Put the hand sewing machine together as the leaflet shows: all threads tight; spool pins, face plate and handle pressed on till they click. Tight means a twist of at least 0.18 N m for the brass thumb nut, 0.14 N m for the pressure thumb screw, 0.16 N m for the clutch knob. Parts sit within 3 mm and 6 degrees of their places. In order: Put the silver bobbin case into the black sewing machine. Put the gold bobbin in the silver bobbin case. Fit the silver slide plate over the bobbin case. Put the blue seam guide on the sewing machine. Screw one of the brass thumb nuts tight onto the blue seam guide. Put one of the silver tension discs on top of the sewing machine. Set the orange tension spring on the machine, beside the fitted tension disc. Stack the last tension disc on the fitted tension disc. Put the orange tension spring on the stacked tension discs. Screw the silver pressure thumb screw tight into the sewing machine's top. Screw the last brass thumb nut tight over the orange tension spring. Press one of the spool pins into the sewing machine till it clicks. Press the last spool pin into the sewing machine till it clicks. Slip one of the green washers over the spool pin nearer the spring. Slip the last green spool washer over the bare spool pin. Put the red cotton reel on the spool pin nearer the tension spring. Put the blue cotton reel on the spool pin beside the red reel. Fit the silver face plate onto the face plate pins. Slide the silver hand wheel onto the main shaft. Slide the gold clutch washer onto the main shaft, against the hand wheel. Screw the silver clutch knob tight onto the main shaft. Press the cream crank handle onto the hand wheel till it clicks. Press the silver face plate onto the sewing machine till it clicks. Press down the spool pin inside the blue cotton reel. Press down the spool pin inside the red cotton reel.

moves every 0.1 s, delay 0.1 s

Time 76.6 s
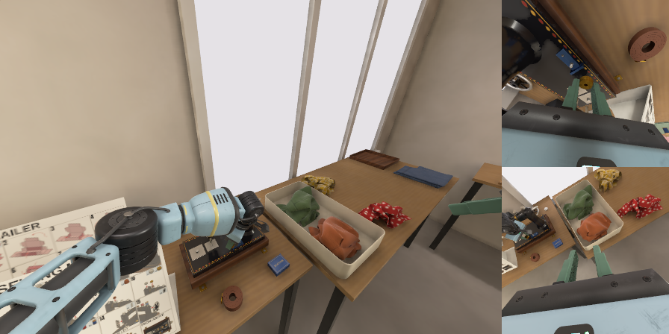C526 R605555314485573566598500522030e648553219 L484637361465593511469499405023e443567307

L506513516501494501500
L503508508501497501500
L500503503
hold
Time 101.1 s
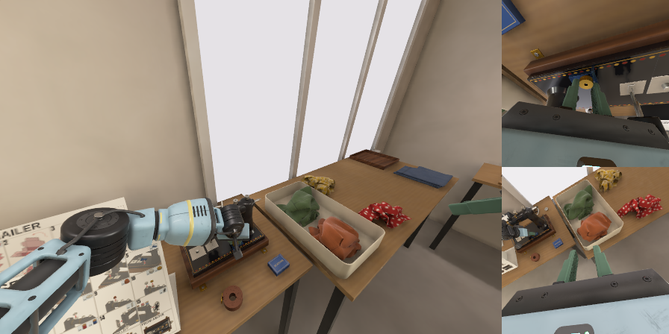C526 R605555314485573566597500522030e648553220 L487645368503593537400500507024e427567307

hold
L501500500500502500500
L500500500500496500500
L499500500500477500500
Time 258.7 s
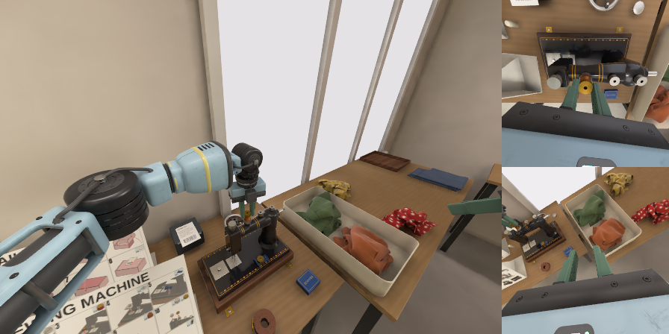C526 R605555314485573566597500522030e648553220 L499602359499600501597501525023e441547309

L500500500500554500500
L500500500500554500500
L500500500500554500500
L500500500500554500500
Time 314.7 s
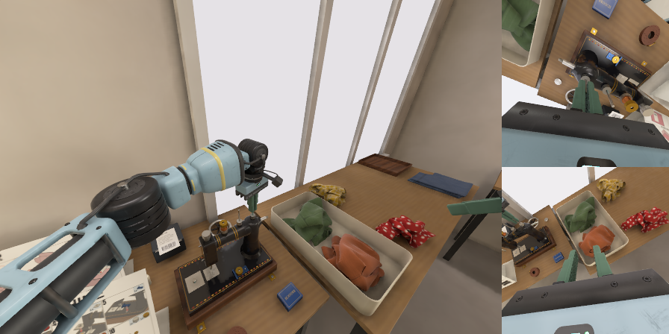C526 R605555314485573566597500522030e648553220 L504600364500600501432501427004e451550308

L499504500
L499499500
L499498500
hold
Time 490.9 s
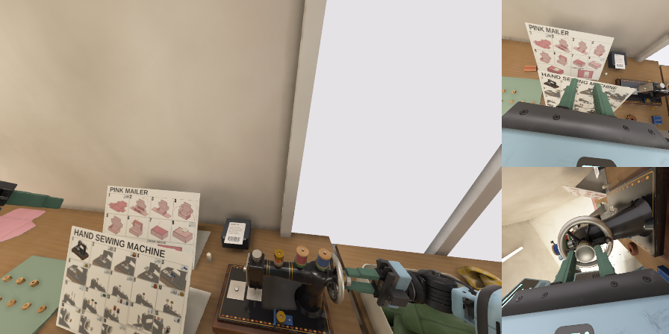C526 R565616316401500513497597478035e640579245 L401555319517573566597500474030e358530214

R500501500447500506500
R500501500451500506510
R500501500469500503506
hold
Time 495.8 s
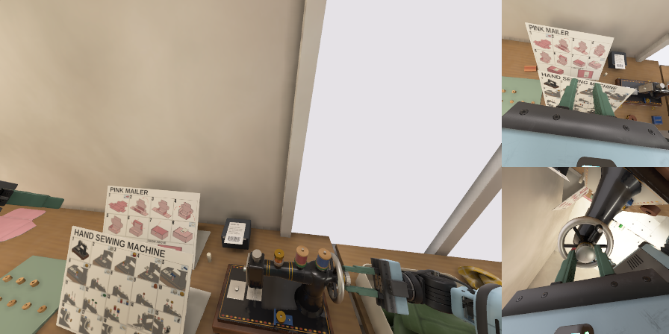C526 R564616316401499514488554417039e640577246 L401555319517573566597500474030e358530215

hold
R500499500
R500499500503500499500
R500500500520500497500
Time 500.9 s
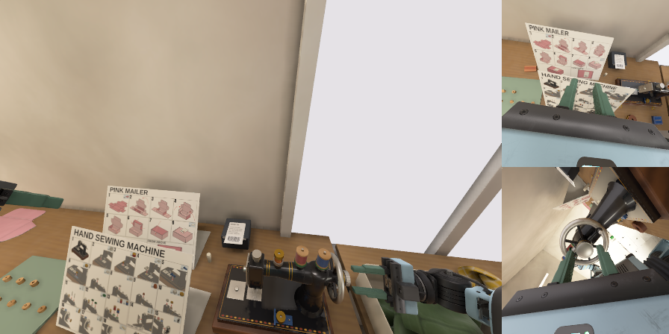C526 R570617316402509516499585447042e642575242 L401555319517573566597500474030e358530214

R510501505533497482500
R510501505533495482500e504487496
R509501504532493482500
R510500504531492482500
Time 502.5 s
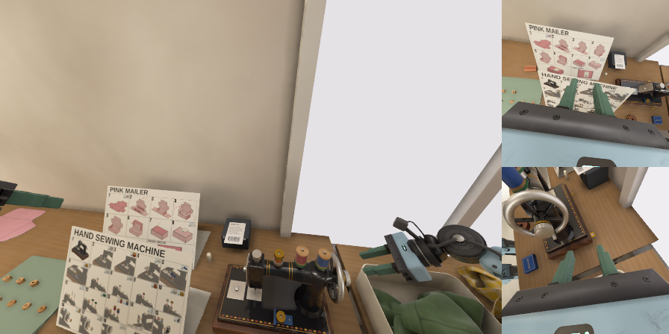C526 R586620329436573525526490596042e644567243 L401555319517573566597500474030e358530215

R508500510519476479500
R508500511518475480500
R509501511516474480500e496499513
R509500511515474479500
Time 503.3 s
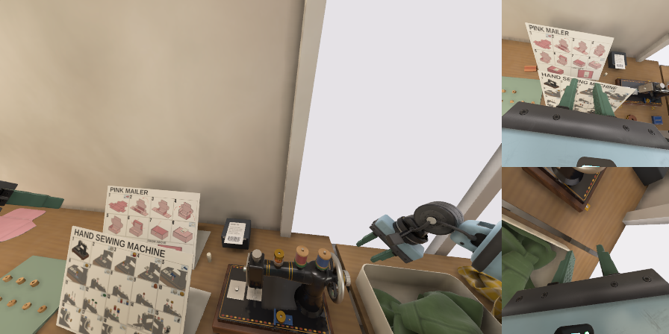C526 R593620339469592525433461563042e640568254 L401555319517573566597500474030e358530215

R509500509508470480500
R509499509506469479500
R509499510504470480500
R508499510503471481500
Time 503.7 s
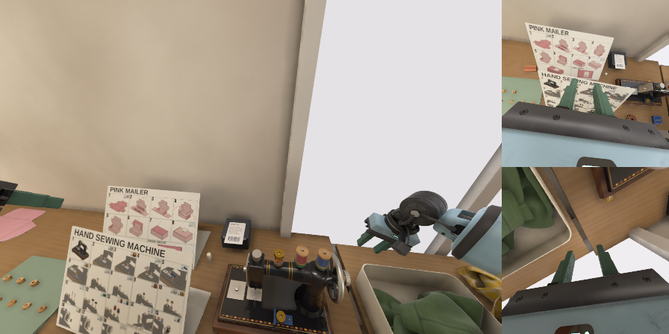C526 R598619343487596523404482521042e637568260 L401555319517573566597500474030e358530215

R506500507501476484500
R505500505500482488500
R503500503500490494500
hold
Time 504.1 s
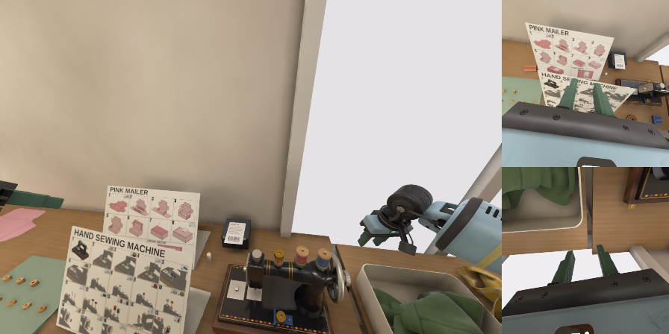C526 R600619345498597522400500494042e635567264 L401555319517573566597500474030e358530215

hold
hold
B500501503
B499503510
B498507522
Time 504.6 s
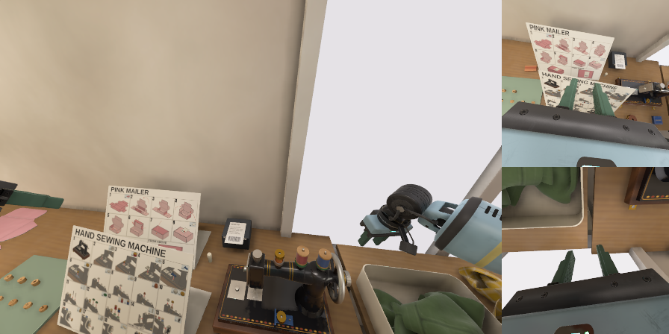C526 R600619345498597522400500494042e635567264 L401555319517573566597500474030e358530214

B498510533
B497513544
B496516553
B495519561
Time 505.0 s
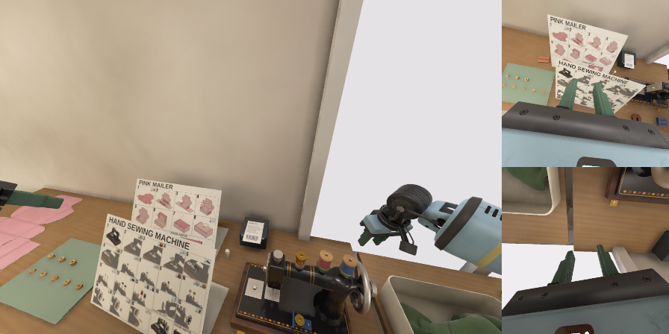C526 R600619345498597522400500494042e637567261 L401555319517573566597500474030e359530217

B495521567
B494522571
B493522574
B493523577
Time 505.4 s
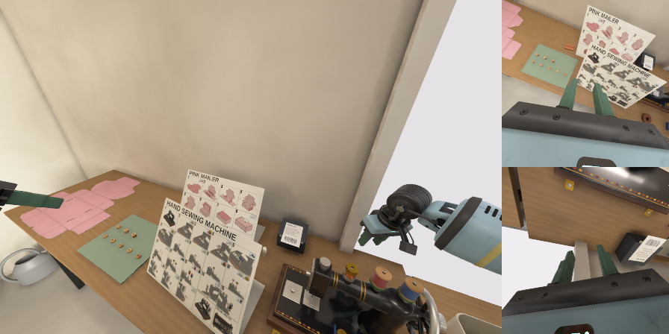C526 R600619345498597522400500494042e635567264 L401555319518573566597500474030e358530214

B494522576
B494522574
R500500500 B494521570
B495519564
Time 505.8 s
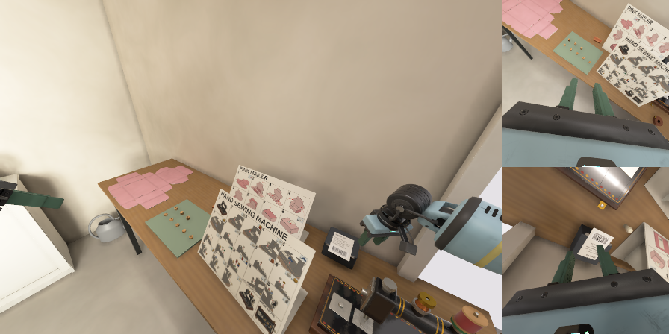C526 R600619345499597522400500494042e635567264 L401555319518573566597500474030e359530214

B496517557
B496515548
B497512538
B498508528
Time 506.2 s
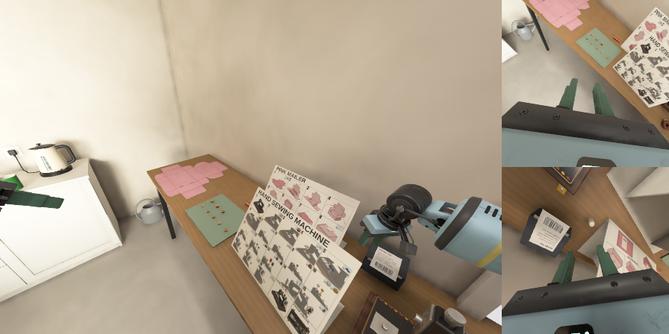C526 R600619345499597522400500494042e637567262 L401555319518573566597500474030e359530217

B499505518
hold
hold
hold
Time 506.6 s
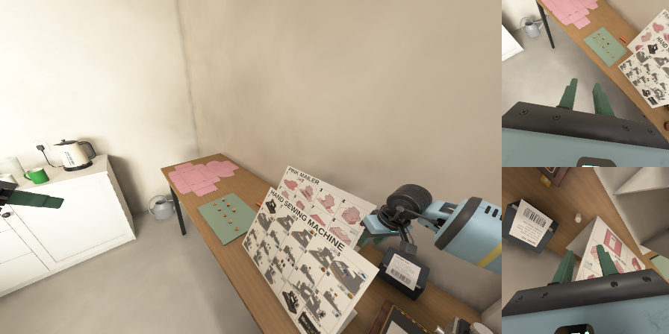C526 R600619345499597522400500494042e635567264 L401555319518573566597500474030e358530215

hold
hold
hold
Re501496500
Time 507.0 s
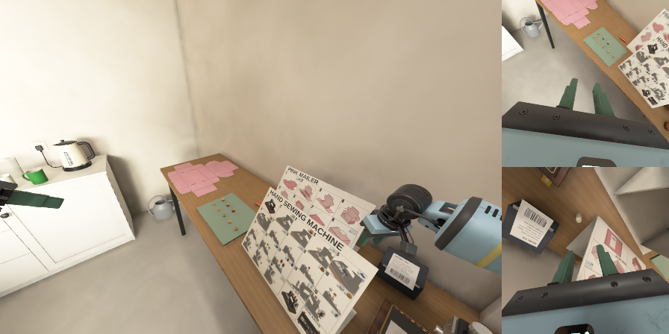C526 R600619345499597523400500494042e635567264 L401555319517573566597500474030e358530215

Re502489501
Re502485501
Re501484501
Re501484501
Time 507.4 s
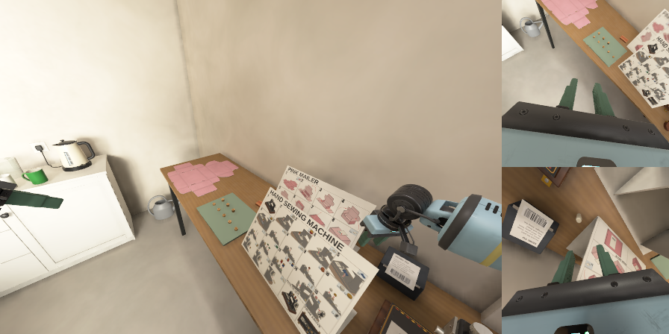C526 R600619345499597523400500494042e636562264 L401555319517573566597500474030e358530215

Re501484502
Re500485502
Re499484502
Re499484502
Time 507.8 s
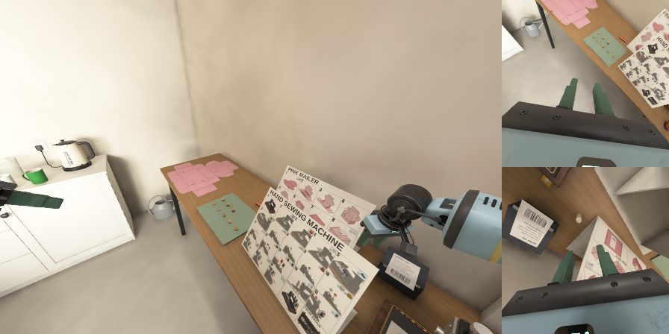C526 R600619345498597523400500494042e636555265 L401555319517573566597500474030e358530215

R501501500e499485502
Re498484502
Re498483502
Re497484503
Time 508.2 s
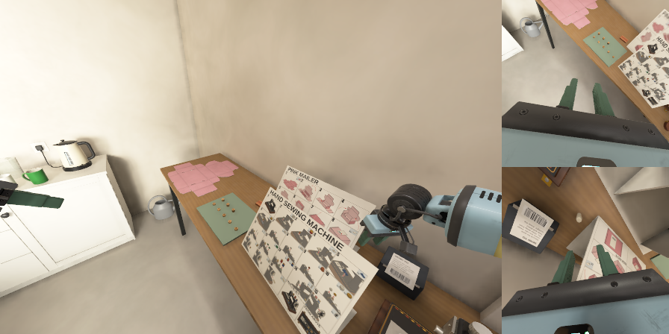C526 R600619346498597523400500493042e635547266 L401555319517573566597500474030e358530215

Re496484504
Re496482502
R500500499e495483504
R500499500e495485503
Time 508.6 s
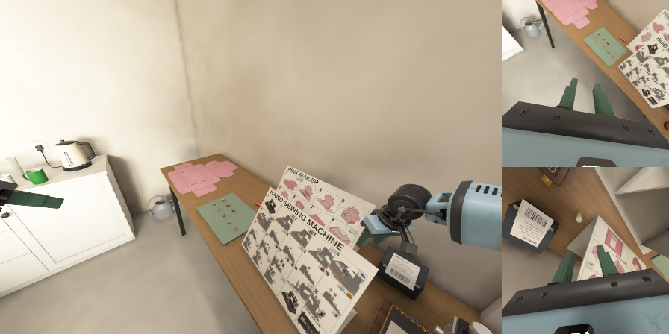C526 R600619345498597522400500493042e633540268 L401555319517573566597500474030e358530214

Re497492502
hold
hold
hold
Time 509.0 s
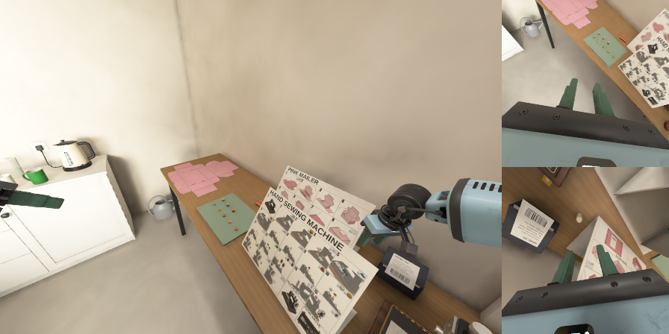C526 R600619345498597522400500493042e632538268 L401555319517573566597500474030e358530215

R501513500500500500491e502511500
R503527499e503523501
R505537499e502526502
R505539500
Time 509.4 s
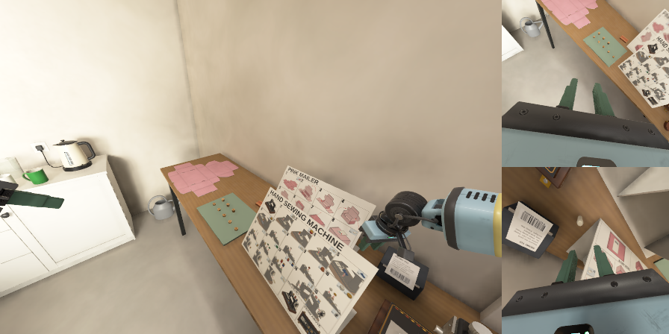C526 R601629345498598522400500493033e633546269 L401555319517573566597500474030e358530215

R504541499
R504540499
R504535499
R503526499e499517502
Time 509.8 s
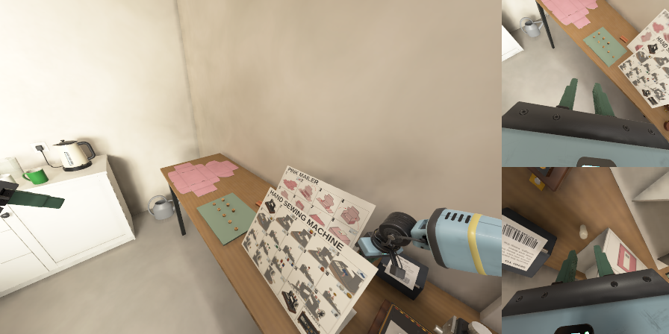C526 R603647345498598522400500494033e631554272 L401555319517573566597500474030e358530215

R502514499
hold
R500498501501500500500
hold
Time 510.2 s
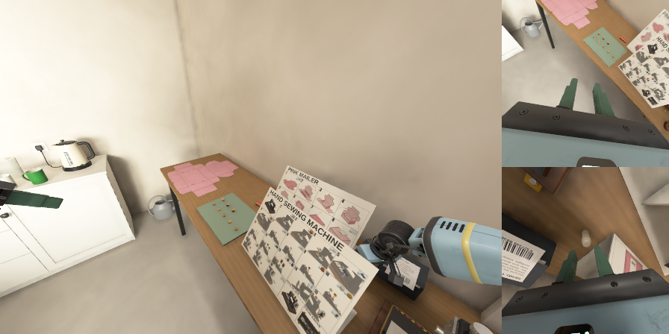C526 R603650345498597523400500493033e631556272 L401555319517573566597500474030e358530214

R499502500
R498509501
R497517501
R497520500500500499500
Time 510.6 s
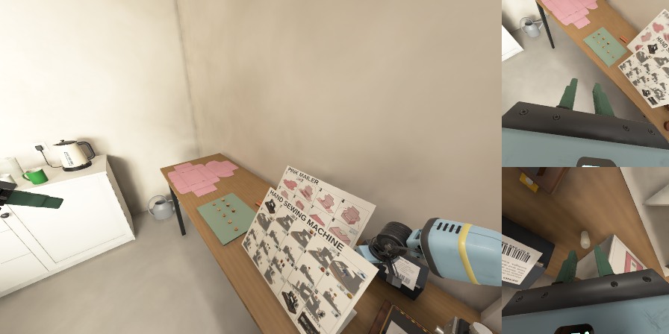C526 R602654345498597522400500494033e630558273 L401555319517573566597500474030e358530214

R499518500
R500512500
R500505500
R500501500
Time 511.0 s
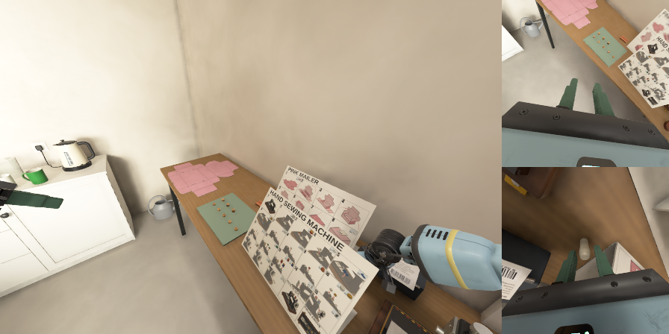C526 R602659345499597523400501494033e628561275 L401555319517573566597500474030e358530214

hold
R500500500500500500477
hold
hold
hold
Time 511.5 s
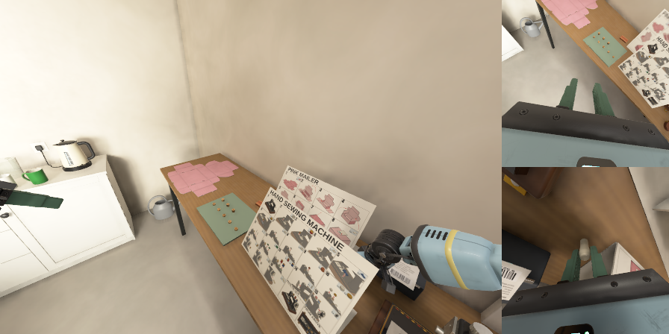C526 R602659345499597523400501494018e628561275 L401555319517573566597500474030e358530214

hold
hold
R500491500
R500482500
R500478500
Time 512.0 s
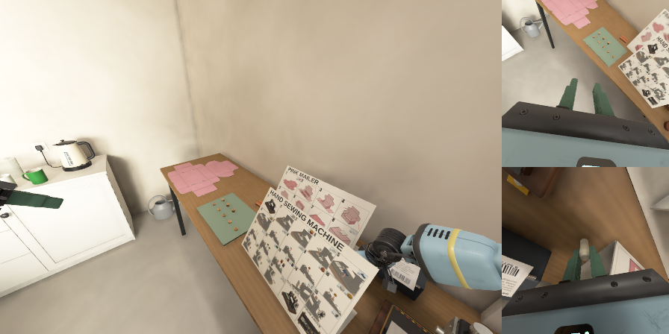C526 R602655345499597523400501494017e630559274 L401555319517573566597500474030e358530214

R500478499500500501500
R500477499500502503500
R500478497499504505500
R500479495499506507500
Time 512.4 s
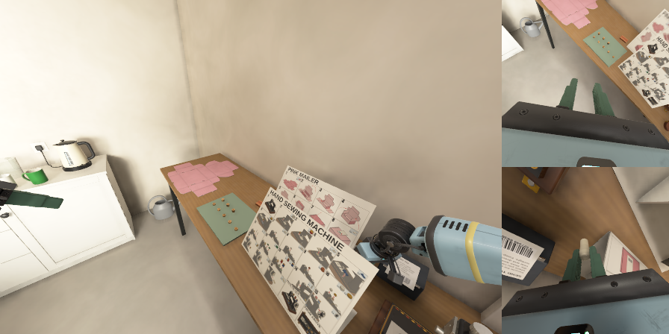C526 R602645344496597523400496497017e633555270 L401555319517573566597500474030e358530214

R500478494500507508500
R499475493499509509500
R498471491498510511500e510491482
R494460490497513516500e512489477
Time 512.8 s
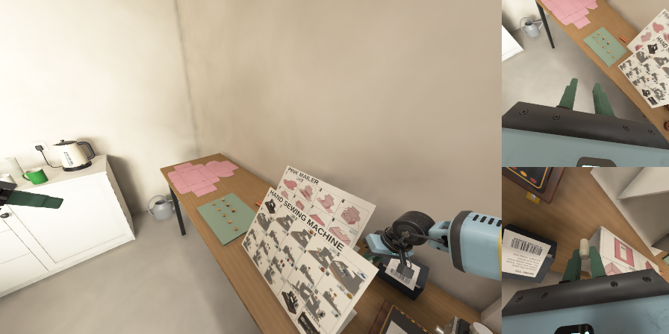C526 R602634341485596523402482510017e637552262 L401555319518573566597500474030e358530215

R489450490496517519500e512490476
R483447492494518521500e508492483
R480446496493517520500
R482456499493514517500
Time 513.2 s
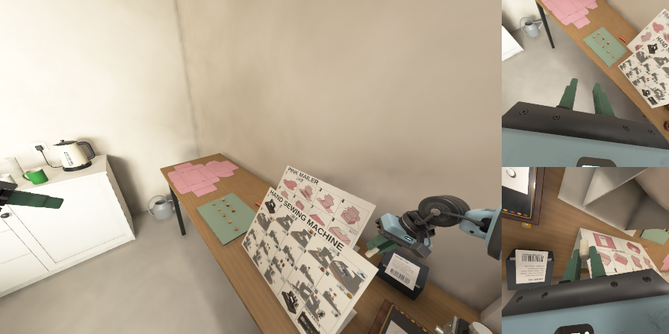C526 R596614338465591522415459533017e641549255 L401555319518573566597500474030e358530215

R486469500495510512500
R493483500497505507500
R498494500
hold
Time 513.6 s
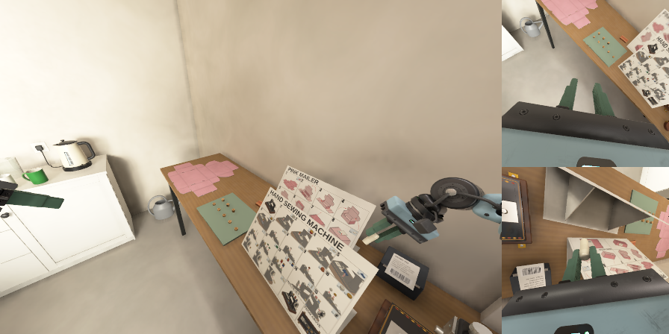C526 R592602337454586521427450546017e642547253 L401555319517573566597500474030e358530215

hold
R500501500
hold
hold
R501501500
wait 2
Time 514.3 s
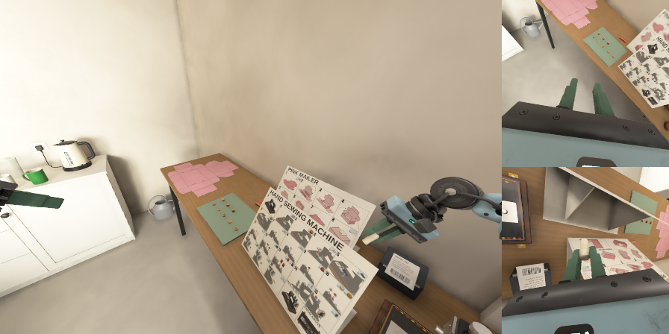C526 R592603337454586521427450546017e642547253 L401555319517573566597500474030e358530215

hold
B500499497
B501497490
R500500500 B501495479
B502492468
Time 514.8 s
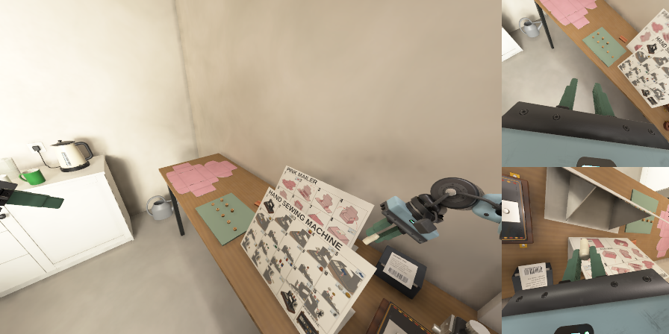C526 R592602337454586521427450546017e643547252 L401555319518573566597500474030e359530216

B502489457
B503487448
B503485440
B503484434
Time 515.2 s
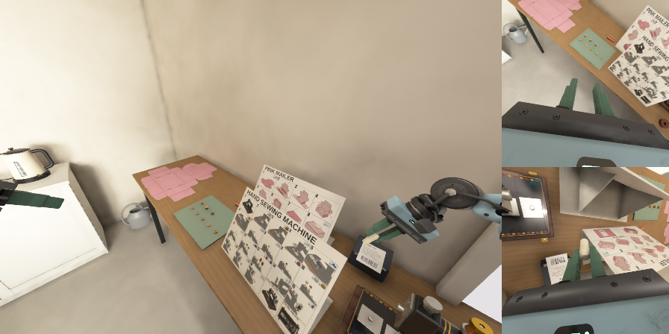C526 R592603337454586521427450546017e642547253 L401555319518573566597500474030e358530215

B503483429
B503481426
B503480423
B503481423
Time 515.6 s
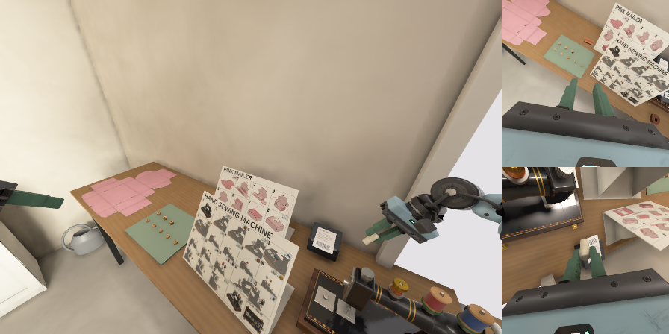C526 R592602337454586521427450546017e644547249 L401555319518573566597500474030e360530219

B503482425
B504482428
B503483432
B503485438
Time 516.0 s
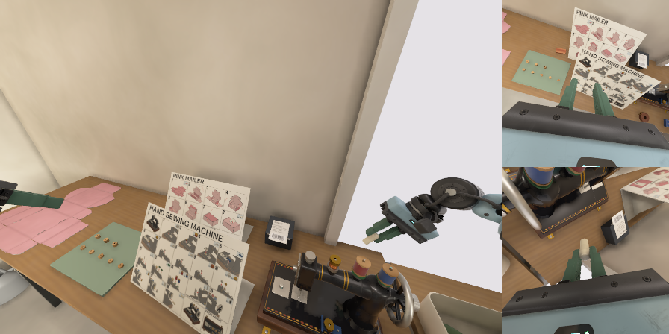C526 R592602337454586521427450546017e643547250 L401555319517573566597500474030e359530219

B503487446
B502489454
B502491464
B501494475
